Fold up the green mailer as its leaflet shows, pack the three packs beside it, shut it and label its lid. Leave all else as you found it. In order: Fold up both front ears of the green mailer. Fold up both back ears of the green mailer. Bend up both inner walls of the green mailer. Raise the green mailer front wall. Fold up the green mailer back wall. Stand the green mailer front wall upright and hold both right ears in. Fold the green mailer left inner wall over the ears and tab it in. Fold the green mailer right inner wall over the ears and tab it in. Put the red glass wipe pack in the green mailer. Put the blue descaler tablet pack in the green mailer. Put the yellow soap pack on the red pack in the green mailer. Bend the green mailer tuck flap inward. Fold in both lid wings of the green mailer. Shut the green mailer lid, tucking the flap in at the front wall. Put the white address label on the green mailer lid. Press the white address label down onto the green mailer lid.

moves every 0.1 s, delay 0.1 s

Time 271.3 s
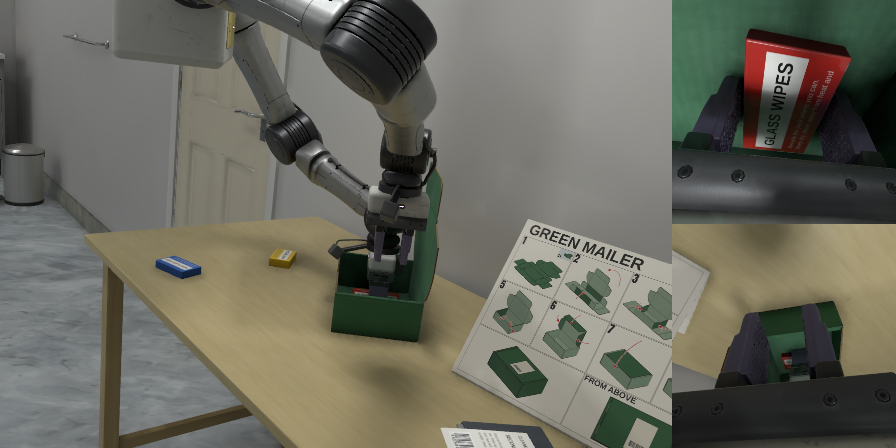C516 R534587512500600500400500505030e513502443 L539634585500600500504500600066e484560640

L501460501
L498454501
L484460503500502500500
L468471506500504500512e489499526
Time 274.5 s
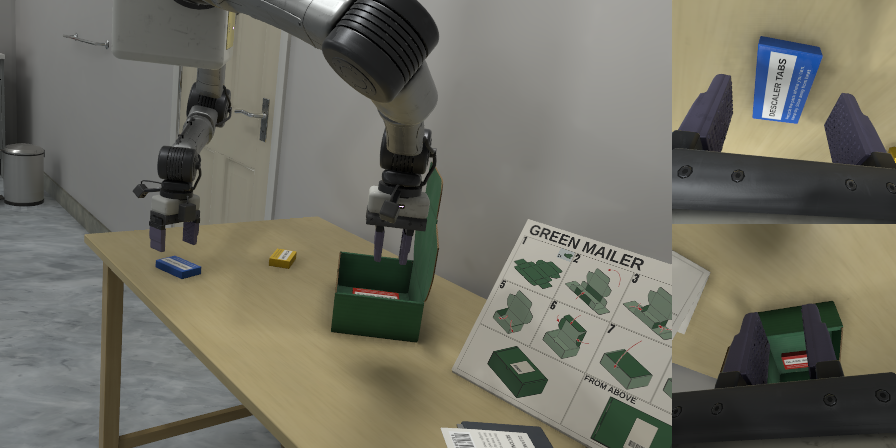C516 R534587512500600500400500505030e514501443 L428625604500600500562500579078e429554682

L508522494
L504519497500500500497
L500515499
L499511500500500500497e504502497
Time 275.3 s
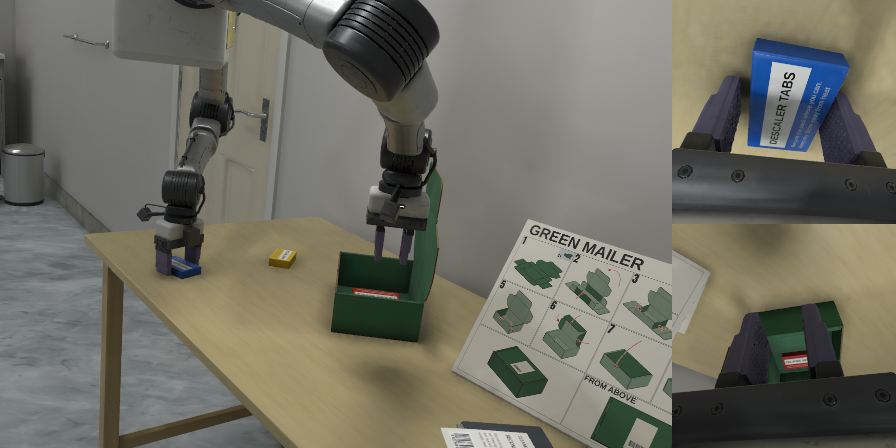C516 R534587512500600500400500505030e514501443 L430635602500600500562500579066e431557677

hold
L500500500500500500497
hold
L500500500500500500497
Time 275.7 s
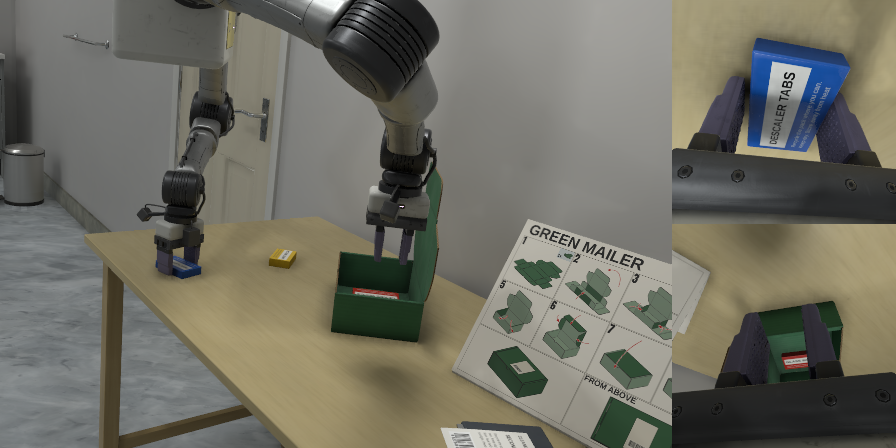C516 R534587512500600500400500505030e514501443 L430635602500600500562500579060e431557677

hold
L500500500500500500497
hold
L500500500500500500497
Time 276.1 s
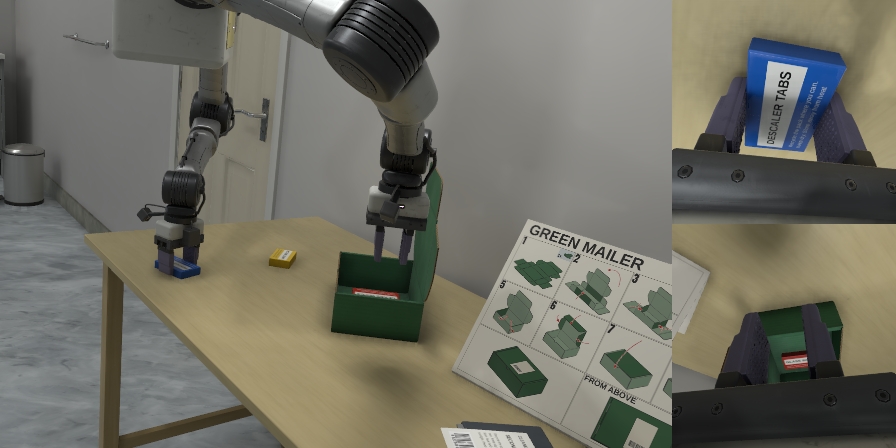C516 R534587512500600500400500505030e514501443 L430635602500600500562500579054e431557677

hold
L500500500500500500497
L500500500500500500497
L500500500500500500497
L500500500500500500497
L500500500500500500497
L500498500500500500497
L500491500500500500497
L502483499500500500497
L514478495500497500497
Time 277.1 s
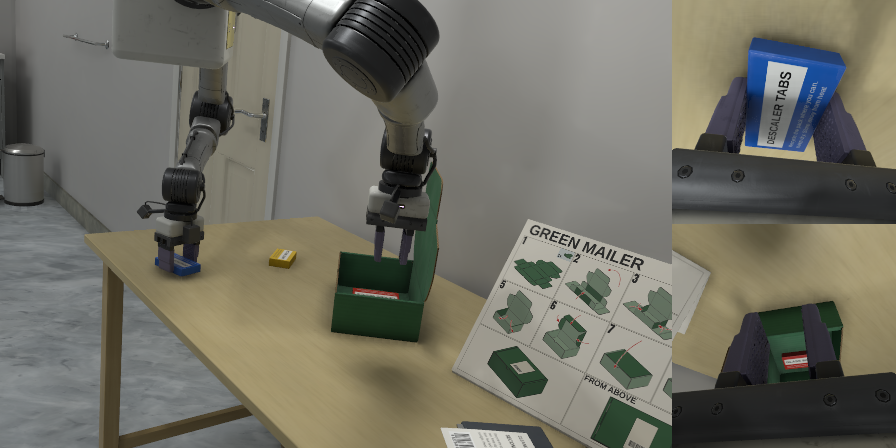C516 R534587512500600500400500505030e514501443 L430631602500600500562500579054e431557678

L529477489500494500497
L540480484500493500497
L545483482500492500497e522510487
L546485481500491500497e524510484
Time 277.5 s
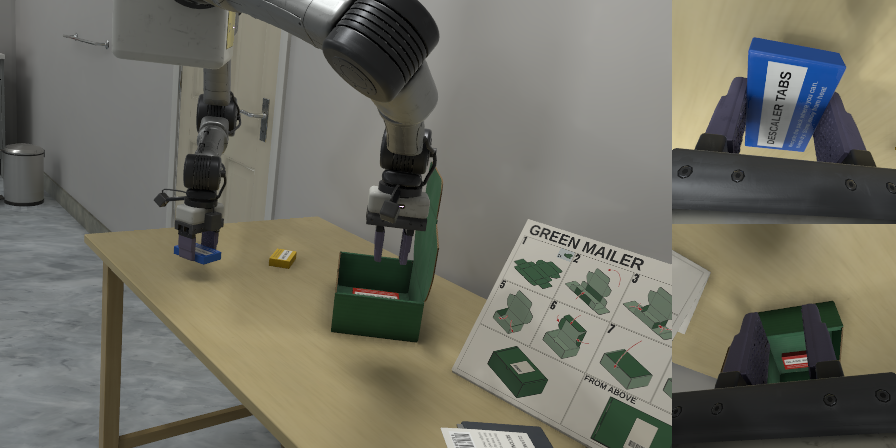C516 R534587512500600500400500505030e514501443 L446622596500600500553500585054e437559675

L546486482500491500497e523510482
L545486482500491500497e523509481
L546485482500491500497
L547485481500491500497
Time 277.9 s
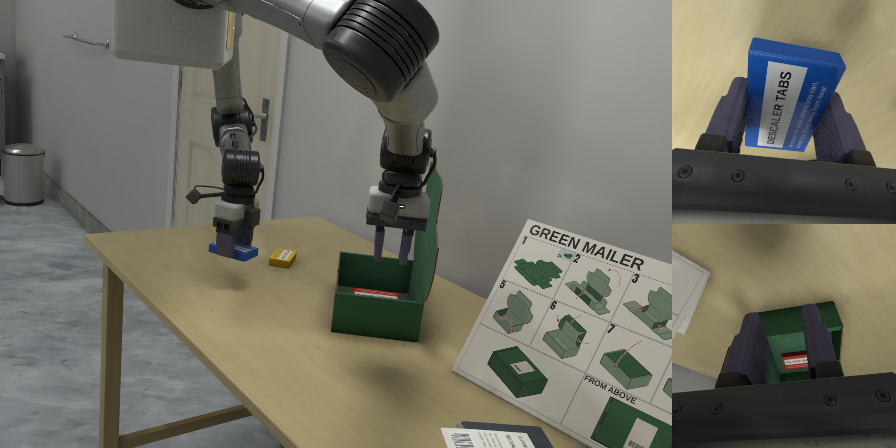C516 R534587512500600500400500505030e514501443 L467616588500600500541500591054e448563668

L546486481500492500497
L546489481500492499497
L547492482500492499497
L547495481500493500497e529502475
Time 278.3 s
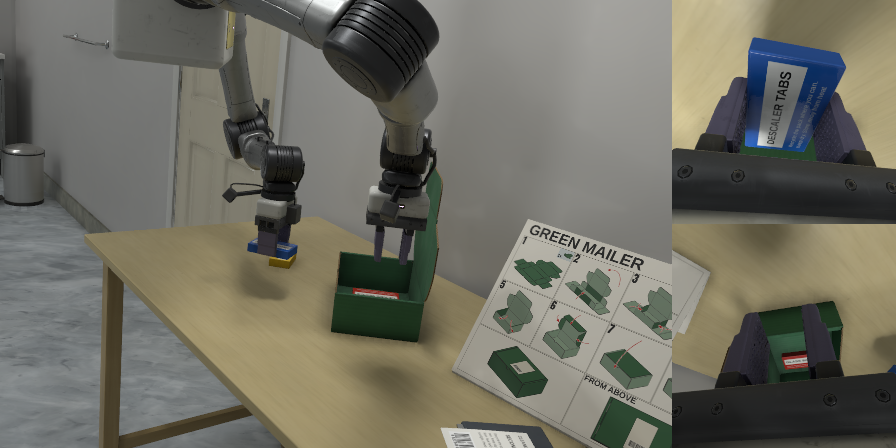C516 R534587512500600500400500505030e514501443 L488611580500600500529500596054e459566657

L548498481500493500497
L549500481500493500497
L547500481500493500497
L548499481500493499497
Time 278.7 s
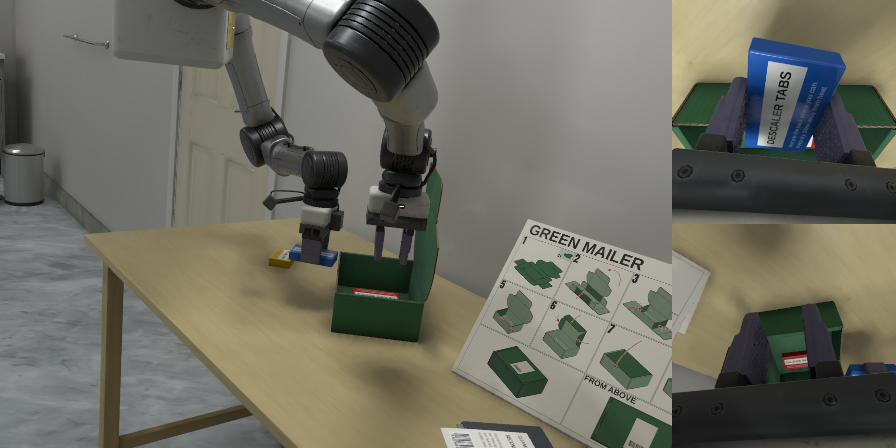C516 R534587512500600500400500505030e514501443 L509610572500600500518500598054e471566645

L548499481500493499497
L548500481500493500497
L546500481500494500497
L537499485500495499500
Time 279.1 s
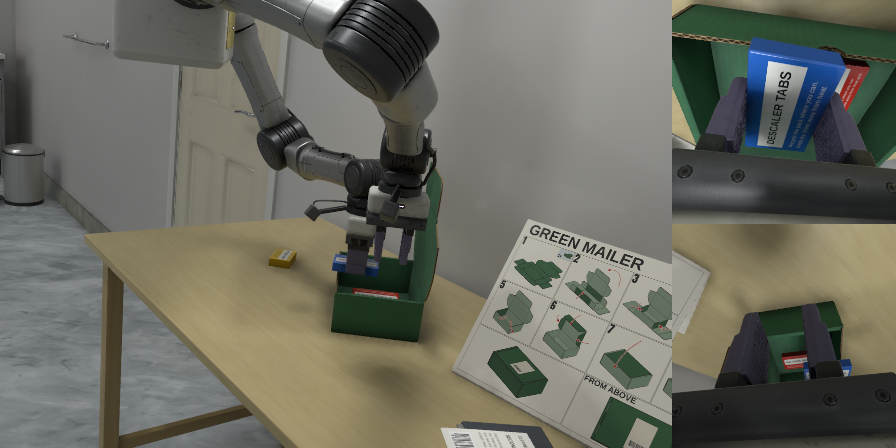C516 R534587512500600500400500505030e514501443 L530611564499600500508500600054e483563631

L526499490500496499497e517491485
L513500495499498499497
hold
L500500500500500500497
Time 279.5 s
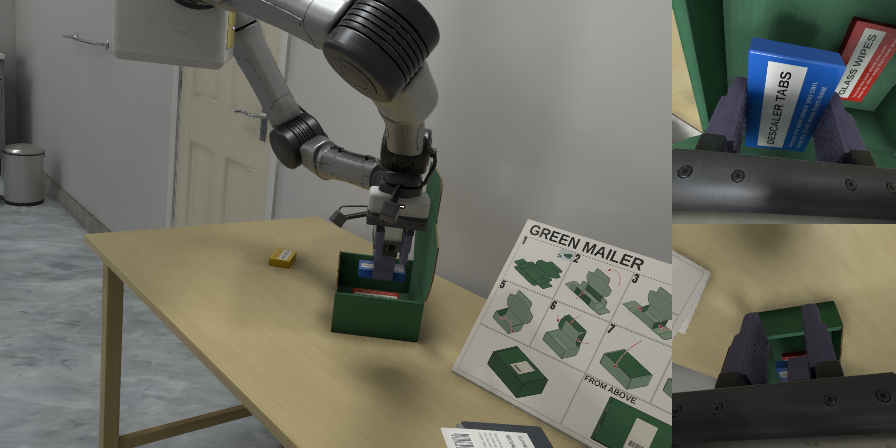C516 R534587512500600500400500505030e514501443 L538610562500600500504500600054e488560627

L499500500500500500497
L500499500500500500497
L500500501500500500497
L500500501500500500497
L500500501500500500497
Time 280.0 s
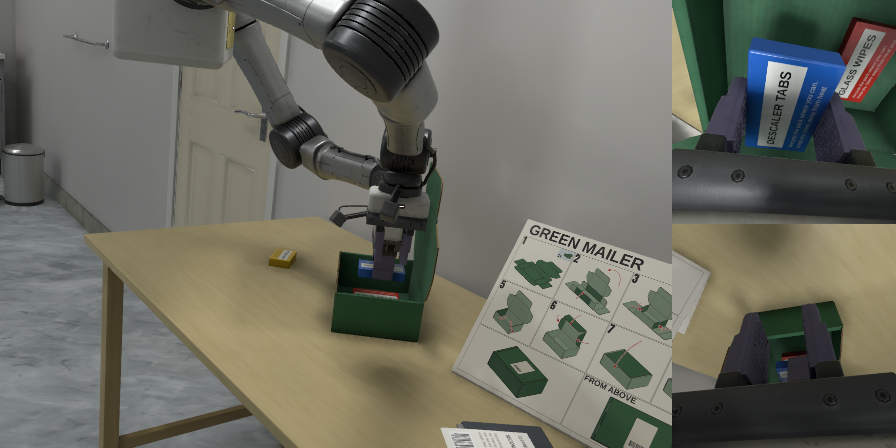C516 R534587512500600500400500505030e514501443 L537610562500600500504500600054e488560627

L500500501500500500497
L500500500500500500497
L500500500500500500497
L500500500500500500497
L500504500500500500497
L500512500500500500497
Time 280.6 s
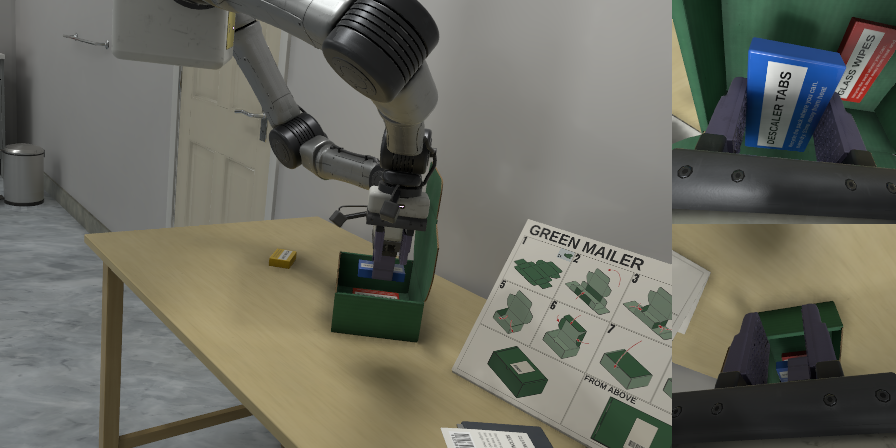C516 R534587512500600500400500505030e514501443 L537611562500600500504500600054e488560627

L500520500
L500527500
L499531500
L499532500
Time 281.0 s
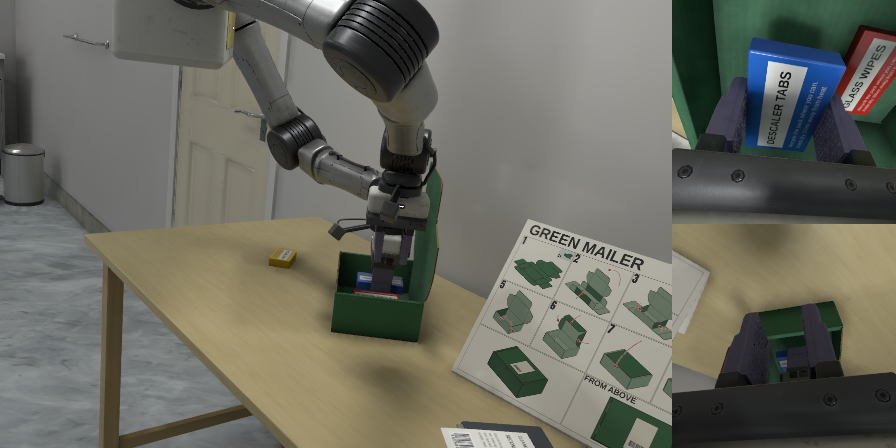C516 R534587512500600500400500505030e514501443 L537621562500600500504500600054e486561624

L500528500
L501522500
L500515500
L500509500
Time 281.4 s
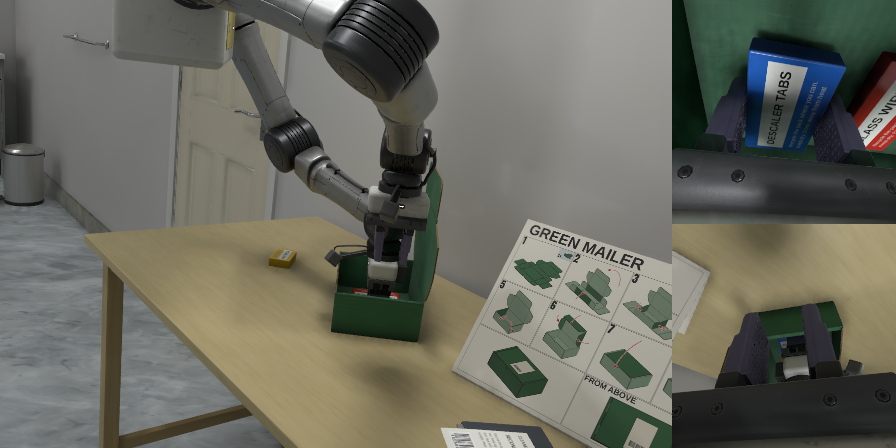C516 R534587512500600500400500505030e514501443 L537632562500600500504500600054e485562620

L500505500500500500510
L500502500500500500509
hold
L500500500
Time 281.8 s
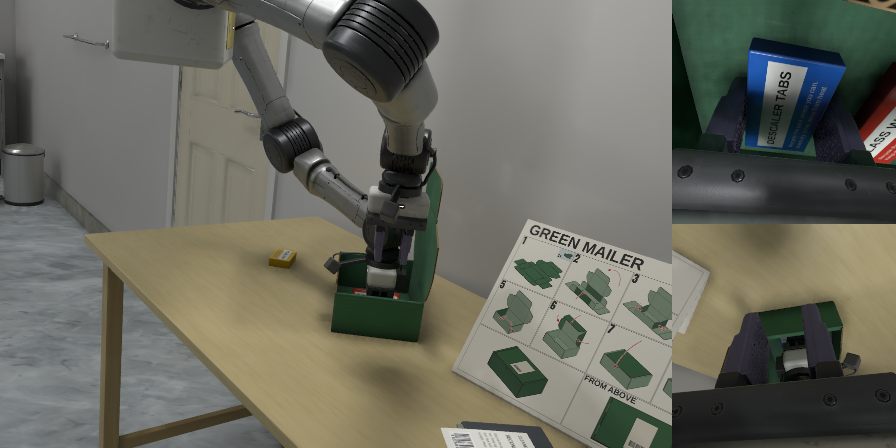C516 R534587512500600500400500505030e514501443 L537634562500600500504500600054e485562620

hold
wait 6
L500500499
hold
hold
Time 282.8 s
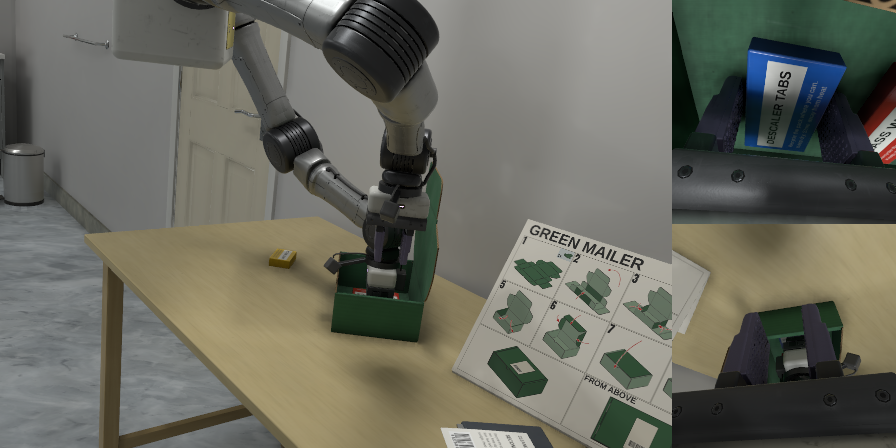C516 R534587512500600500400500505030e514501443 L537634562500600500504500600063e485562619

hold
L500486500
L500470500
L500458501e505497516
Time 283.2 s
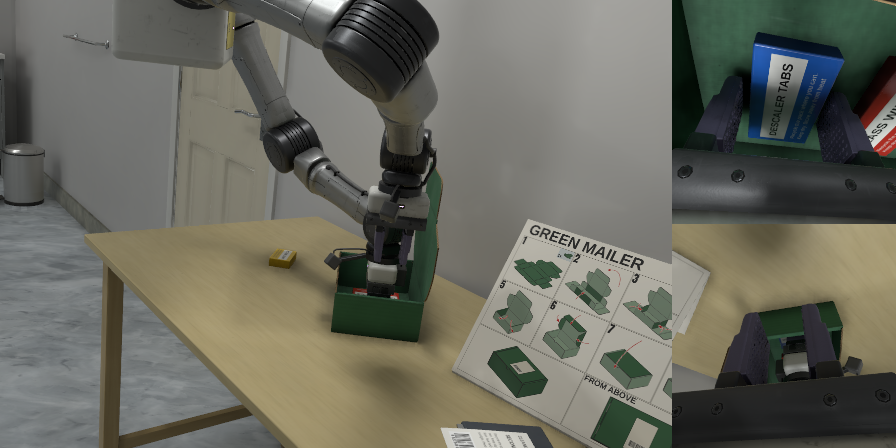C516 R534587512500600500400500505030e514501443 L537628562500600500504500600063e485562622

L498452504500498500500e505497518
L489460516501491500500e494503525
L478474529500483501510e480509532
L470488539500478501500e469512536
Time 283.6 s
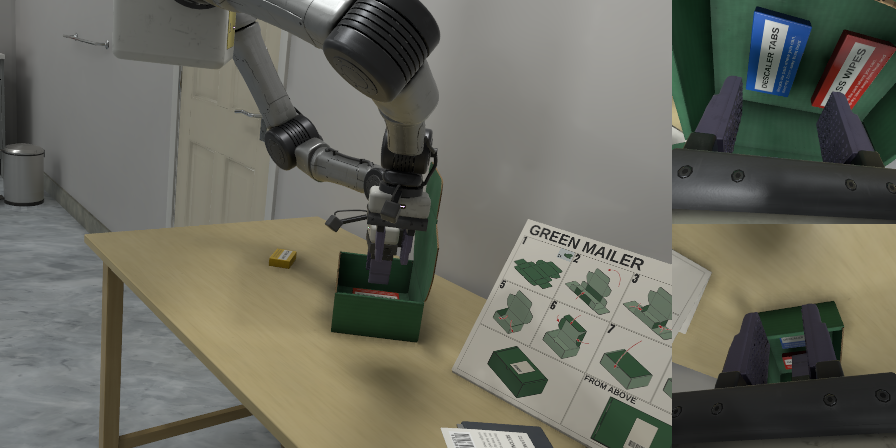C516 R534586512500600500400500505030e514501443 L532611568500600499491501600063e482563633

L468497543501475500500e462512536
L467501543500474500500e458511536
L466502544500474500500
L466501544500474501500
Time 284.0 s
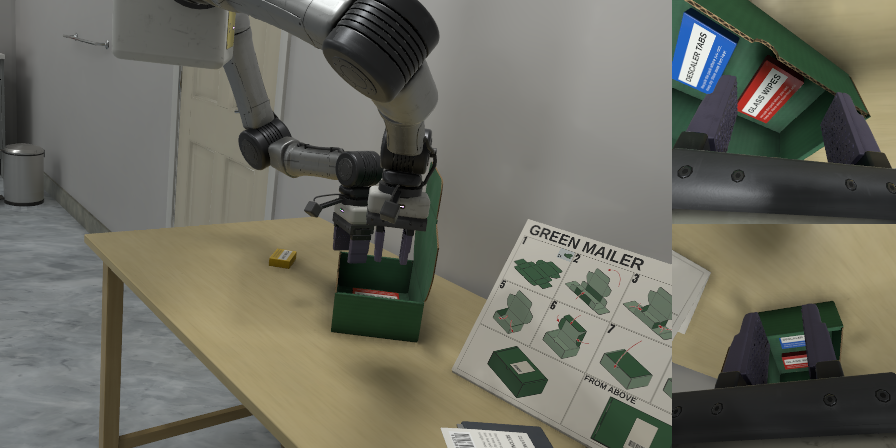C516 R534587512500600500400500505030e514501443 L518610587501600499455501589073e464568648

L467501544500475501500
L468502543501475500500
L468504543501474500500
L468508542500474500500e454491527
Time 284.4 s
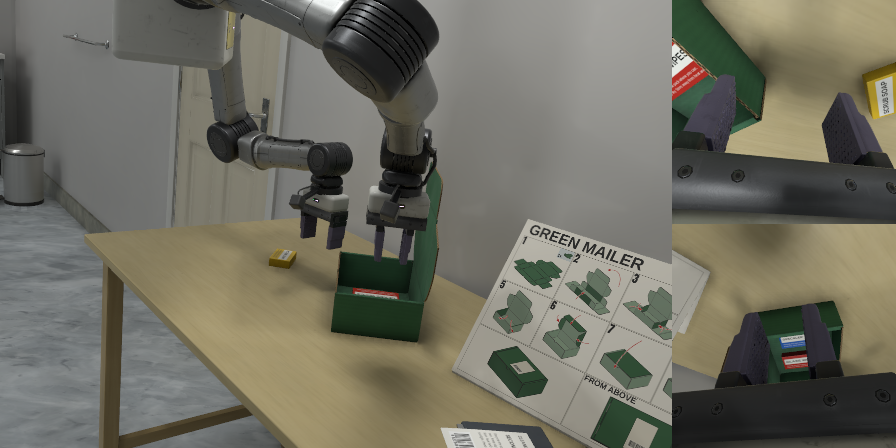C516 R534586512500600500400500505030e514501443 L505610603500600500427500569073e448568658

L469512541500474500500e455488524
L470514540500474500500e456487520
L471514538500475500500e458485517
L476511531501480500500
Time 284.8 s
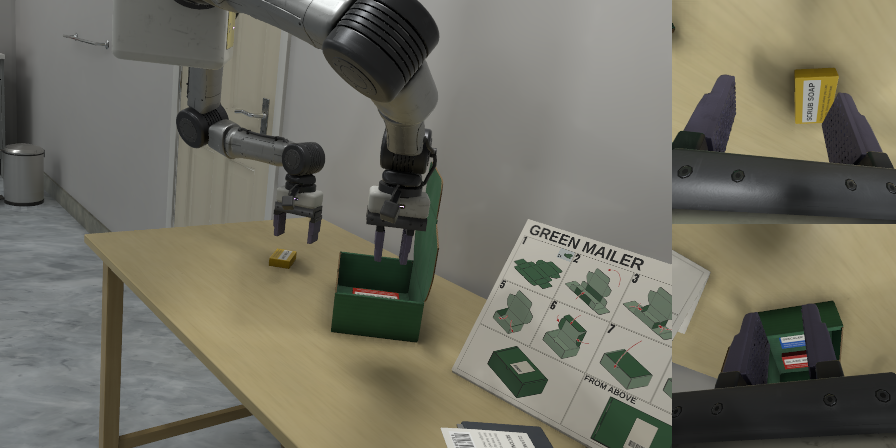C516 R534587512500600500400500505030e514501443 L489616623500600499405500530073e423561670

L483508522501486500500
L492504511500492500500
L498501503
hold
